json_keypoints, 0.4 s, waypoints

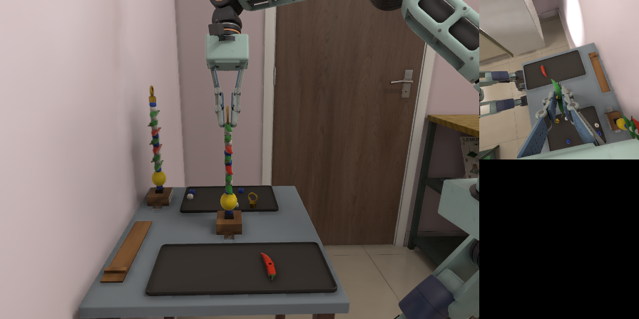R 543 -234 1033, 4 42 -91, 100 -9 0, 14. Camera 598 501 1170, -10 -95 -30, -99 11 0
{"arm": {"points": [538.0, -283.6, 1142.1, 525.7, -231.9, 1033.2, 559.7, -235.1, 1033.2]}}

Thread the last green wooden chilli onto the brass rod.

{"arm": {"points": [538.3, -283.5, 1142.3, 520.9, -231.4, 1033.3, 565.1, -235.6, 1033.3]}}
